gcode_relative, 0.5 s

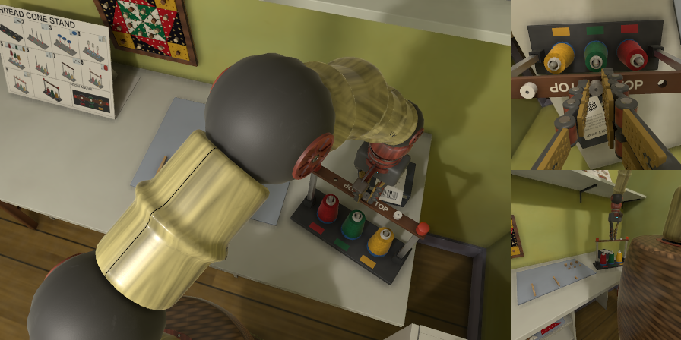R 365 -462 1072, 1 -1 -100, 70 72 0, 14. Base. Camera -16 -197 1931, 49 -2 -87, -13 -99 -4

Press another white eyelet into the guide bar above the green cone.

G91 G1 X0.1 Y-0.1 Z0.2 A0.0 B0.0 C0.0 S0.0
